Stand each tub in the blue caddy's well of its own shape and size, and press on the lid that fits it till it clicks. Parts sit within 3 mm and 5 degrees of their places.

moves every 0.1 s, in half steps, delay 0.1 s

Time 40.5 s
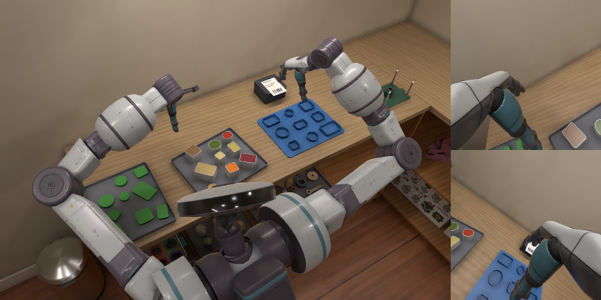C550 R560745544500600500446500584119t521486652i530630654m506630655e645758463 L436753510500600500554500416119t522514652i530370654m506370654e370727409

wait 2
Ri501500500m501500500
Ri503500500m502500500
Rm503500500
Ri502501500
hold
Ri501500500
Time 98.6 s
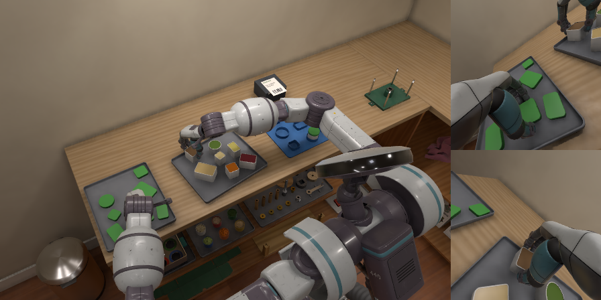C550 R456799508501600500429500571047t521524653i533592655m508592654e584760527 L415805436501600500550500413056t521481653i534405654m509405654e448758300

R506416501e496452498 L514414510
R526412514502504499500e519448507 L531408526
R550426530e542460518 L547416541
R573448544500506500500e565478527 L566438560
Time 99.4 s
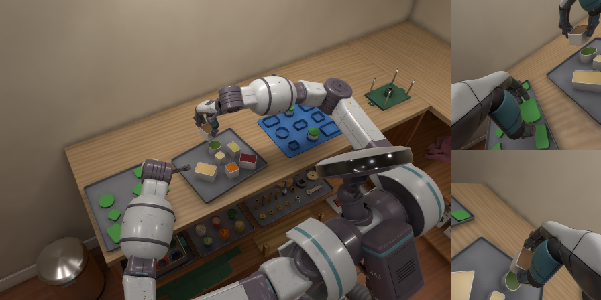C550 R478776521500600501433500575047t521524653i533592655m508592654e606750536 L436781454500600500550500413056t521481653i534405655m509405654e438752321

R591498554499504498500e592508522 L587500573e471482589
R591500554499506498500e592508517 L588500575e475482592
R593500552499506498500e591506513 L585500574e479480597
R590498552500506500500e594506509 L587500573e483480601
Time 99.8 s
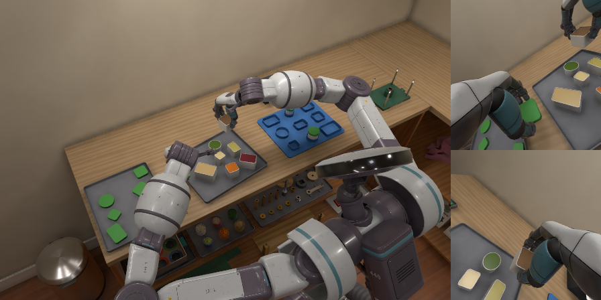C550 R495776531500600500436500577047t521524653i533592655m508592654e621752539 L452780468500600500550500413056t521481653i534405655m509405654e434749335

R590500552499506498500e591510506 L587500573e488480607
R590500552499506498500e591506501 L587500573500502500500e493480609
R591500554e591506497 L585500574e498480613
R593500552500504500500e590506492 L585500574e505482613
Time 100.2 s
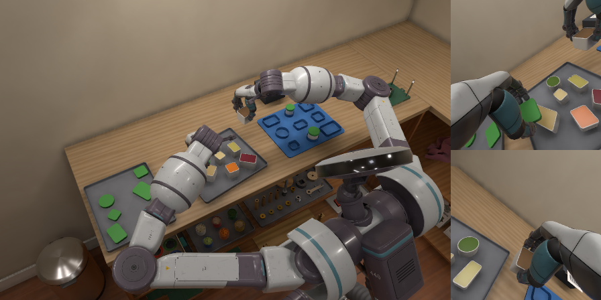C550 R517776543500600500439500580047t521524653i533592655m508592654e646754540 L472780485500600499549500413056t521481653i534405655m509405654e431744364

R593498552500506500500e591506490 L587498573e511482614
R592498551499506498500e589502486 L586500571e518482614
R590498552499506498500 L586500571e523482614
R590498552500506500500 L585500574e529482612
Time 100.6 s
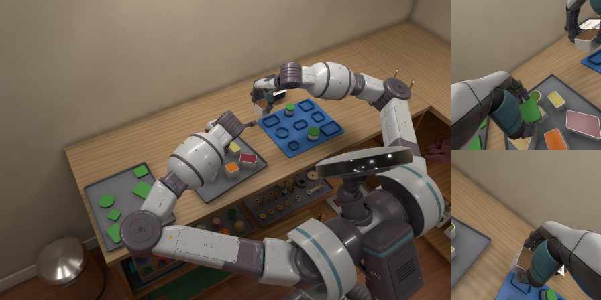C550 R534776553500600500442500582047t521524653i533592655m508592654e661755538 L488780499500600499549499413056t521481653i534405655m509405654e433741383

R591500554500506500500 L587500573e535484611
R591500554500506500500 L587498573e541486609
R592500551 L587498573e547488608
R592500551500504500500 L586500571e551488603
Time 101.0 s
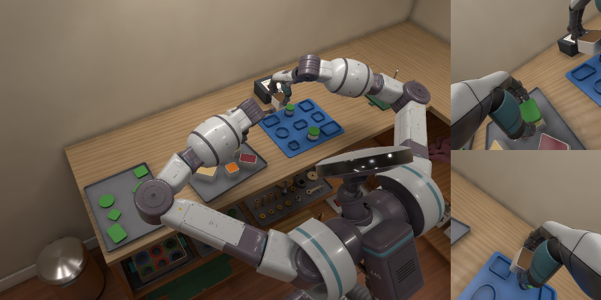C550 R556776566500600500446500584047t521524653i533592655m508592654e683756532 L509780517500600499549499413056t521481653i534405655m509405654e443736413

R591500554500506500500 L586500571e555490598
R590506552500506500500 L586500571e560490594
R589518550500506500500 L586502571e564490590
R582532547500506500500 L584500572e569490586
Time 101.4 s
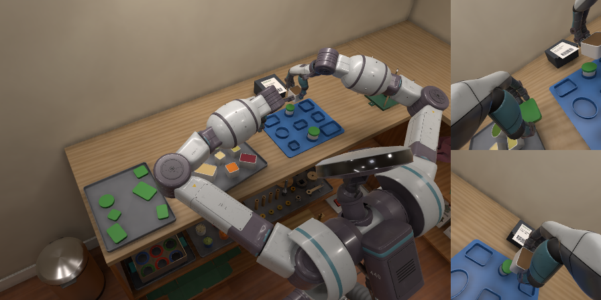C550 R576777578500600500449500586047t521524653i533592655m508592654e698757525 L527780532500600499549499413056t521481653i534405655m509405654e456734434

R570546539500506500500 L579502568e565496577
R544554524 L568502559t499495500e561498566
R521556510 L555504546e548500550
R504544502 L532510527e527502528
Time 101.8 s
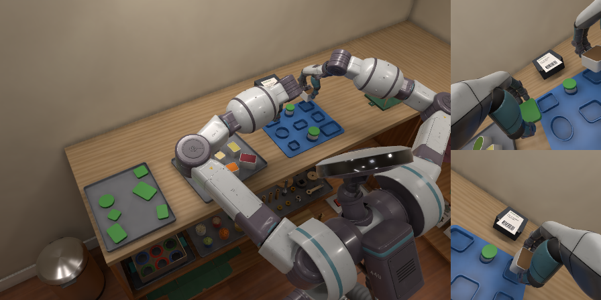C550 R588788585500600499452500588047t521524653i533592655m508592654e706760520 L544781546500600499549499413056t521481653i534405655m509405654e470733448

R500528500 L511516510
R499510498502500499500 L500512500
L499504498502500499500
hold
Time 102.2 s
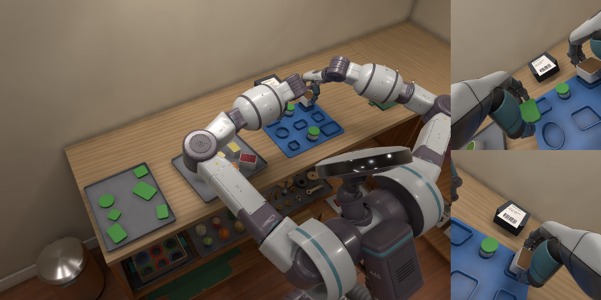C550 R588793585500600500452500588047t521524653i533592655m508592654e707761519 L546783548500600499549500413056t520481653i534405655m509405654e471734450

R500500500 L500500500
R500502500
R498510501
R498518501497500499500
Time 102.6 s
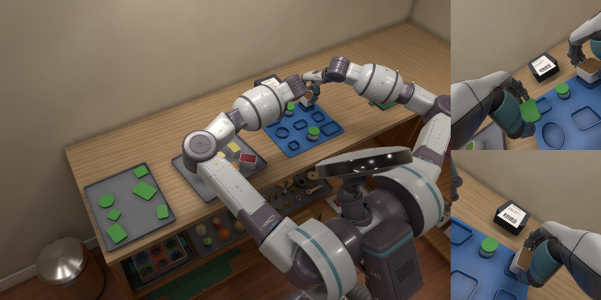C550 R588793585500600500452500588047t521524653i533592655m508592654e707761519 L547783548500600500549500413056t520481653i534405655m509405654e471734450

R499524498 Lt501495500
R500524500
R500522500
R500518500
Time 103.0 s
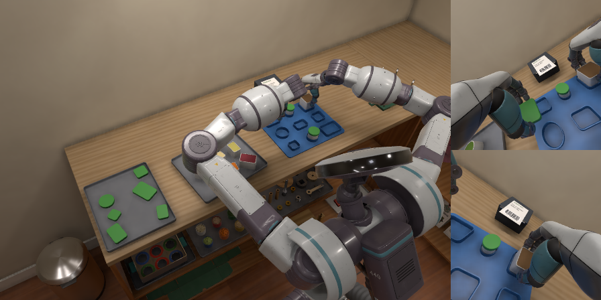C550 R588798585501600499452501588047t521524653i533592655m508592654e707763519 L546783548500600500549500413056t521481653i534405655m509405654e471734450

R500512500
hold
hold
Rt501519496i499490498m500491498
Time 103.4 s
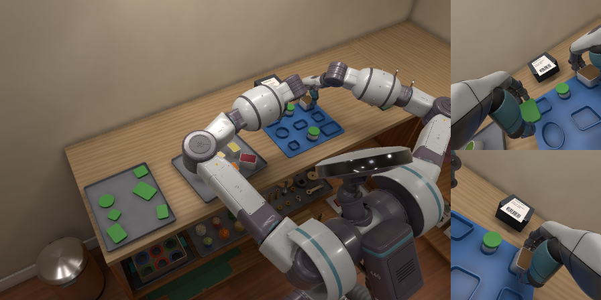C550 R588800585501600499452501588048t521523653i533592655m509592654e707763519 L546783548500600500549500413056t521481653i534405655m509405654e471734450

R500500500t500499500i500499500m500499500
Ri500501500m500501500
hold
Rt500501500i500501500m500501500
Rt501500500i500501500m500501500
Rt500496500i500505500m500505500
R500498500t501493500i500508500m500508500
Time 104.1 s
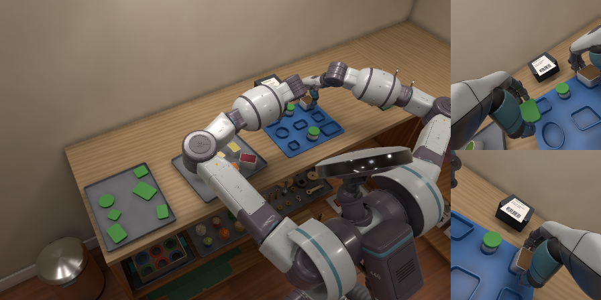C550 R588800585501600499452501588053t521521653i533594655m509595655e707763519 L546783548500600500549500413056t521481653i534405655m509405654e471734450

R500486500t500495500i500505500m500506500
R500470500500498500500t501498500i500501500m500501500
R500448500500496500500t500501500
R502430499500494500500e493478504 L501500502
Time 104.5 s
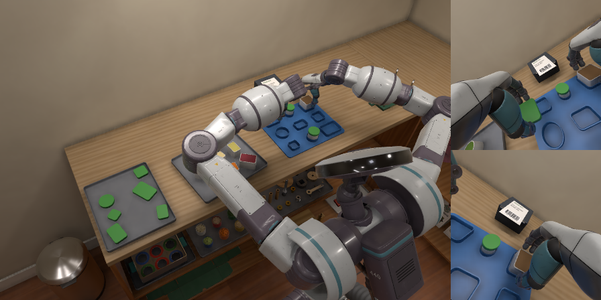C550 R588794585501600499450501587064t521516653i533600655m509600655e706762519 L546783548500600500549500413056t521481653i534405655m509405654e471734450

R507416503500492500500e493470504 L511500510
R513408506500488500500 L527502521
R525412510500484500500 L551506539
R539418516500484500500 L567506557
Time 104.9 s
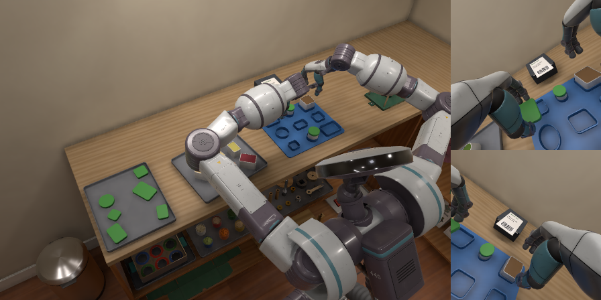C550 R591775586501600499443501582063t521517653i533600655m509600655e706757520 L552783553500600500549500413056t521481653i534405655m509405654e476734454

R557430523500486500500e505494497 L578506567e581502557
R571444526500486500500e528486480 L581506567e589498557
R581464527500484500500 L583506568e595502556
R588476530501484502500 L582504566e596502550
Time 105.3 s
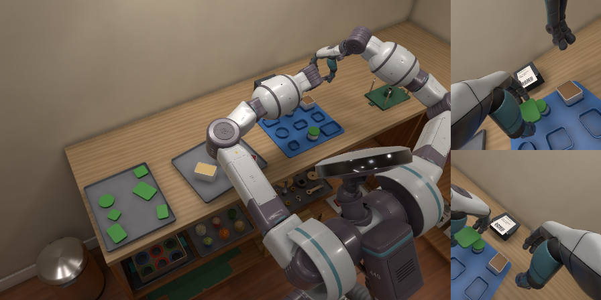C550 R605763591501600500434501575063t521517653i533600655m509600655e711754516 L569785568500600499549499413056t521481653i534405655m509405654e495735467

R589494531500486500500 L581510564502498499500e598506546
R590498533500486500500 L576508563t502495499
R583502530500486500500 L565508554
R578500529500488500500 L551506543
